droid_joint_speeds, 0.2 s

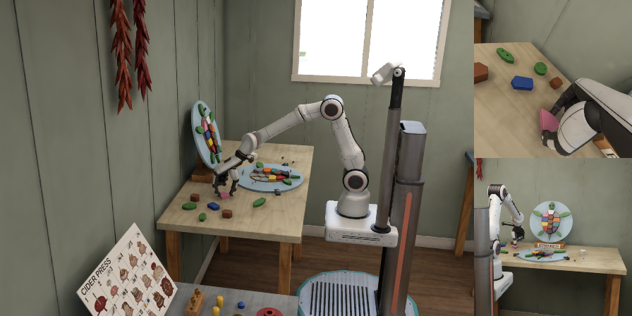R joints 2 16 107 20 27 -46, 682 39 24, 0 0 -100, 96 26 0, 21, tips 22 37 176, 22 96 177, 9 61 102, -14 57 91, -30 56 81. Torso joints 377. Base. Camera 212 2207 1032, 17 -92 -35, -98 -19 1

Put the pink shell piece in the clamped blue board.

[0.00, -0.07, -0.05, -0.16, 0.13, 0.10, 0.96, 0.000, 0.008, -0.002, 0.001, -0.006, 0.001, 0.000, 0.003, -0.018, 0.000, 0.000, -0.019, 0.002, 0.005, -0.012, 0.000, 0.000, 0.000, 0.00]
